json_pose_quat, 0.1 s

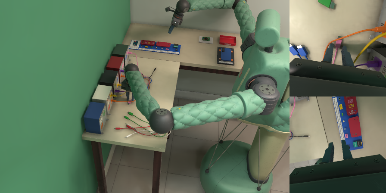R 617 -492 202, 34 -1 -94, -2 -100 0, 23. L 798 68 24, 3 11 -99, 96 -27 0, 24. Base. Camera 492 1458 1366, 11 -72 -68, -99 -16 1
{"right": {"position": [0.617, -0.492, 0.202], "rotation": [0.001, 0.985, -0.011, 0.174], "gripper": 0.023}, "left": {"position": [0.798, 0.068, 0.024], "rotation": [0.033, -0.795, -0.604, -0.045], "gripper": 0.024}, "base": [0.000, 0.000, 0.000]}

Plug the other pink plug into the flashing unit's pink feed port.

{"right": {"position": [0.616, -0.492, 0.202], "rotation": [0.002, 0.985, -0.011, 0.175]}, "left": {"position": [0.797, 0.068, 0.022], "rotation": [0.041, -0.794, -0.603, -0.057]}}
